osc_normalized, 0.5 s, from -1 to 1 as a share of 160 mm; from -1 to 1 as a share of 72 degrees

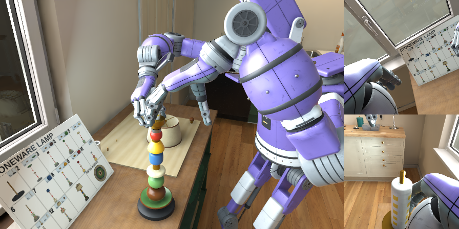R 481 2 369, -29 40 -87, 82 57 -1, 59, tips 15 10 124, 24 83 125, 6 84 125, -10 40 66. L 493 229 482, 1 0 -100, -91 42 -1, 96, tips 15 12 123, 21 -106 124, 4 -106 125, -13 -107 122. Base. Camera 675 669 722, -31 -84 -44, -94 34 3

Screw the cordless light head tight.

[0.004, 0.009, -0.001, 0.002, -0.001, 0.690, -0.23, 0.000, 0.000, 0.000, 0.000, 0.000, 0.000, 0.000, 0.000, 0.000, 0.000, 0.000, 0.000, 0.000, 0.000, 0.000, 0.000, 0.000, 0.000, -1.00, 0.000, 0.000, 0.000, 0.000, 0.000, 0.000, 0.000, 0.000, 0.000, 0.000, 0.000, 0.000, 0.000, 0.000, 0.000]
